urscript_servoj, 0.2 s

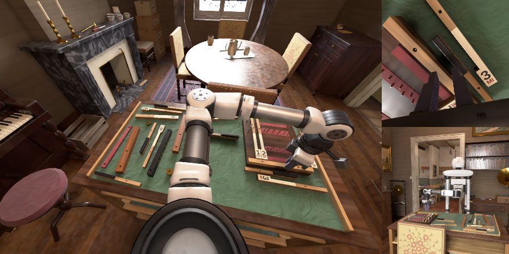R joints 1 94 87 111 86 92 17, 500 -385 86, 1 0 -100, -78 63 0, 21. Torso joints 630. Base. Head -1 47. Camera 249 -1 581, 68 -1 -74, -2 -100 0
servoj([0.0103, 1.6427, 1.5197, 1.9368, 1.4923, 1.5995, 0.2989])
rq_move(206)
set_torso([0.630])
set_base([0.000, 0.000, 0.0000])
set_head([-0.0176, 0.8287])

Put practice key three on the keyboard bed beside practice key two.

servoj([0.0701, 1.6520, 1.5235, 1.9689, 1.4857, 1.5838, -0.0856])
set_base([0.000, 0.000, -0.0001])
set_head([-0.0154, 0.8265])
